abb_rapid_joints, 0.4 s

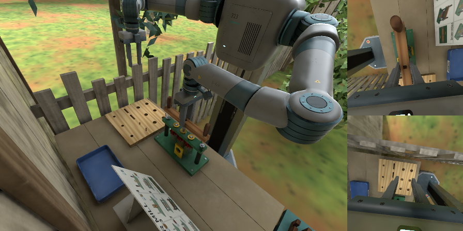R joints 84 75 -85 127 -92 90 -38, 450 -400 295, 0 0 -100, -100 0 0, 45. L joints 76 23 -92 118 75 -89 5, 471 35 190, 0 0 -100, 100 0 0, 32. Torso joints 873. Base. Camera 896 358 683, -55 -52 -66, -73 67 9
T_ROB_R: MoveAbsJ [84.0,74.9,-84.6,127.2,-91.6,90.4,-37.9], vmax, fine, tool0;
T_ROB_R: g_MoveTo 44.8;
T_ROB_L: MoveAbsJ [75.7,22.8,-92.2,117.5,74.5,-89.1,5.3], vmax, fine, tool0;
T_ROB_L: g_MoveTo 31.8;
Set_torso [873.4];
Set_base [0.0,0.0,0.0];

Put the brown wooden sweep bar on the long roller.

T_ROB_L: MoveAbsJ [74.8,22.7,-92.8,117.0,73.3,-88.5,5.0], vmax, fine, tool0;
T_ROB_L: g_MoveTo 0.3;
Set_base [-0.1,0.0,0.0];
